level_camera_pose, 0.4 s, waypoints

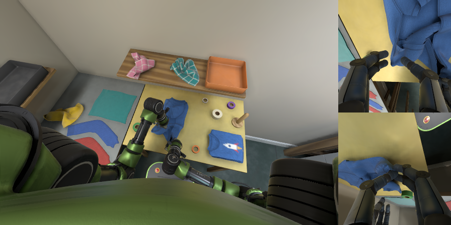R 8 827 199, -20 91 37, -61 19 -77, 0, tips 0 -1 141, 12 6 145, -12 4 143. L -72 780 320, -23 96 17, 80 29 -53, 26, tips 0 22 145, 12 -21 146, -12 -21 146. Base. Camera 876, 0 89 46, 100 0 0
R502707300480591537439519423000t500500500i500500500m500500500 L482695330477596517580529447026t500500500i500500500m500500500 B500500500

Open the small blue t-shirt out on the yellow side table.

Rt500512494i500487494m500491495 L483696329476591534556541428026
